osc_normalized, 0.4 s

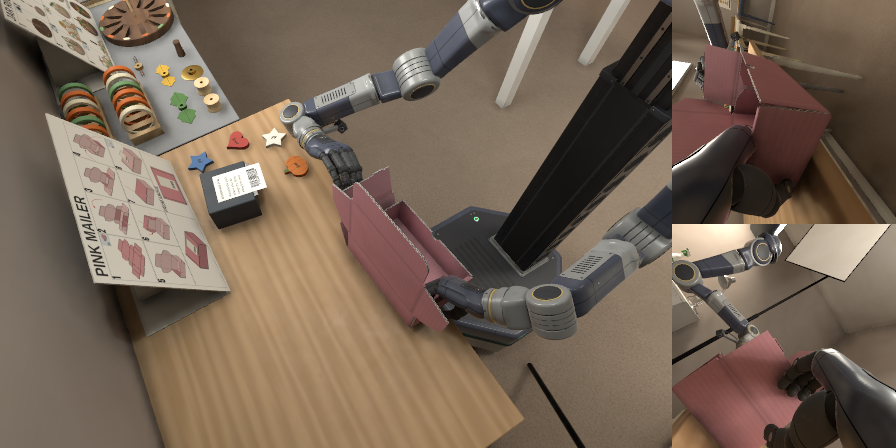R 488 -181 100, 19 87 -46, -29 49 82, 42, tips 15 18 124, 21 75 125, 4 75 126, -12 76 121, -27 78 109. L 477 122 24, 61 -3 -79, 3 100 -2, 4, tips 13 -44 122, 21 -63 124, 5 -63 124, -13 -62 121, -27 -64 109. Base. Camera 728 247 832, -21 -44 -87, -87 50 -5

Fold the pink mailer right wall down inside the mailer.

[-0.003, 0.363, 0.069, -0.139, -0.153, 0.105, 0.12, 0.000, 0.000, 0.000, 0.000, 0.000, 0.000, 0.006, 0.004, -0.007, 0.000, 0.000, 0.000, 0.000, 0.000, 0.000, -0.001, 0.002, 0.000, 0.000, 0.000, 0.000, 1.00, 0.000, 0.000, 0.000, 0.000, 0.000, 0.000, 0.000, 0.000, 0.000, 0.000, 0.000, 0.000, 0.000, 0.000, 0.000, 0.000, 0.000, 0.000]
